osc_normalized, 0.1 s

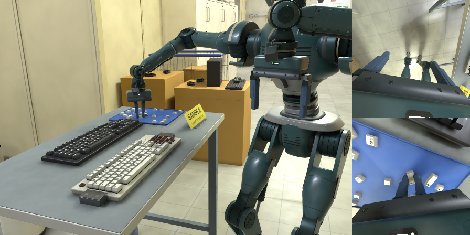R 254 -639 17, 0 0 -100, 82 -57 0, 17. L 489 170 228, 0 0 -100, 0 -100 0, 110. Base. Camera 1171 508 419, -68 -68 -28, -70 72 -3

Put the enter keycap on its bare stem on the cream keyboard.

[0.014, 0.038, 0.047, 0.000, 0.001, 0.027, 0.76, 0.000, 0.000, 0.000, 0.000, 0.000, 0.000, -1.00, 0.000, 0.000, 0.000]
